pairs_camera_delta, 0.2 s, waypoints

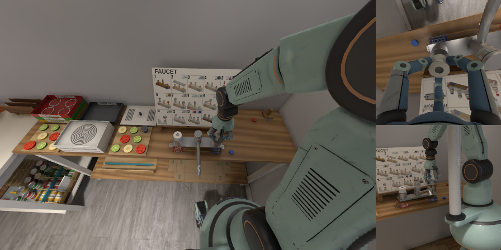R 153 49 634, 5 57 82, -72 -55 43, 34, tips 0 -23 146, 23 13 146, -22 14 146. Base. Camera 689, 0 -57 -82

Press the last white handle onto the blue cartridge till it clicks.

position x=+0 y=+5 z=+7 grip=-15 thumb thumb_x=+0 thumb_y=+13 thumb_z=-5 index index_x=-18 index_y=-10 index_z=-8 middle middle_x=+19 middle_y=-10 middle_z=-8 | base forward=+0 left=+0 turn_left=+0.0
